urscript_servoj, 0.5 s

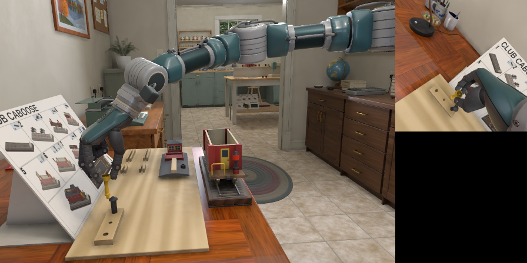R joints 87 29 -103 54 80 -42 28, 765 -181 132, 0 0 -100, 100 9 0, 13, tips 15 31 125, 25 59 126, 6 59 125, -10 43 56, -22 42 51. Torso joints 673. Base. Camera 749 438 358, -28 -93 -23, -95 30 -3
servoj([1.5205, 0.5045, -1.8064, 0.9350, 1.3931, -0.7379, 0.4965])
rq_move(221)
set_thumb([0.015, 0.031, 0.125])
set_index([0.025, 0.059, 0.126])
set_middle([0.006, 0.059, 0.125])
set_ring([-0.010, 0.043, 0.056])
set_little([-0.022, 0.042, 0.051])
set_torso([0.673])
set_base([0.000, 0.000, 0.0000])

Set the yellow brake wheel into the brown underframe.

servoj([1.5236, 0.5137, -1.8077, 0.9479, 1.3894, -0.7369, 0.5023])
rq_move(254)
set_thumb([0.017, 0.044, 0.120])
set_index([0.022, 0.049, 0.123])
set_middle([0.006, 0.054, 0.123])
set_ring([-0.011, 0.042, 0.056])
set_base([-0.043, -0.049, 0.0007])
